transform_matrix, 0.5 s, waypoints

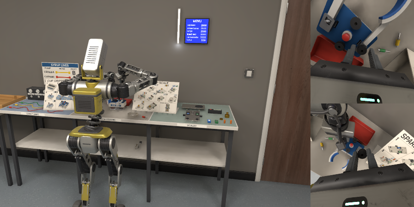R 490 -95 1145, 64 19 -74, 61 -72 34, 25. L 556 28 976, 0 0 -100, -43 90 0, 39. Base. Camera -1620 -679 1591, 95 13 -29, 13 -99 1
right matrix: 0.473 0.605 0.640 0.490 0.667 -0.721 0.188 -0.095 0.576 0.338 -0.745 1.145; gripper: 0.025
left matrix: -0.902 -0.432 0.002 0.556 -0.432 0.902 0.004 0.028 -0.004 0.003 -1.000 0.976; gripper: 0.039
base: 0.000 0.000 0.000

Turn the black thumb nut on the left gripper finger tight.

right matrix: 0.071 0.935 0.346 0.506 0.879 -0.223 0.422 -0.085 0.472 0.274 -0.838 1.109; gripper: 0.000
left matrix: -0.897 -0.428 0.111 0.547 -0.433 0.901 -0.024 0.032 -0.090 -0.070 -0.994 1.017
